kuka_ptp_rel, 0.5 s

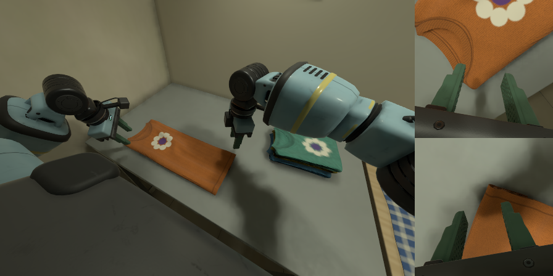R joints 124 -7 -93 66 94 -88 -50, 520 102 889, 0 1 -100, -84 -54 -1, 42. L joints 5 62 41 135 72 -100 -31, 358 456 881, 30 0 -95, -78 -58 -25, 45. Torso joints 355. Base. Head 29 49. Camera 200 37 1253, 58 32 -75, 48 -88 0

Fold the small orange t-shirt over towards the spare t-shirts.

R: PTP_REL {A1 -0.60, A2 -1.41, A3 0.92, A4 -1.87, A5 -0.93, A6 -1.03, A7 -16.62}
L: PTP_REL {A1 7.98, A2 8.46, A3 -15.06, A4 2.35, A5 -0.46, A6 5.06, A7 28.31}
